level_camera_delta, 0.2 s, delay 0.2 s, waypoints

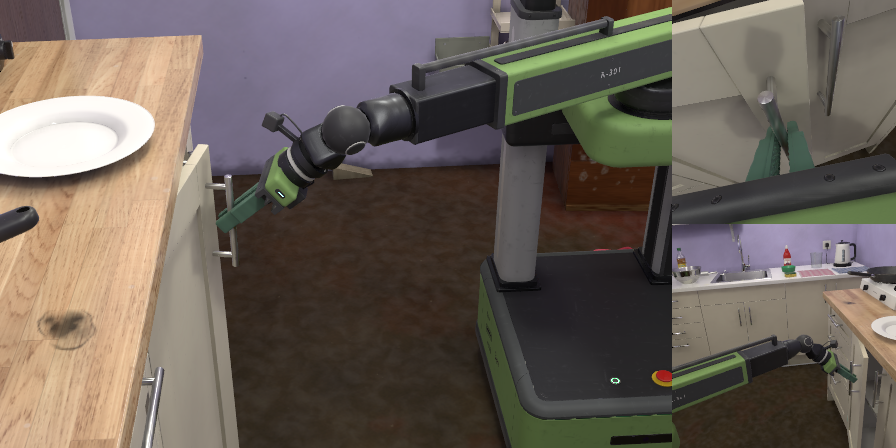R -196 822 1374, -76 64 7, 10 0 100, 12. Camera 1571, -1 52 85, 100 2 0

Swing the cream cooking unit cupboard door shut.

R435500511500484500488
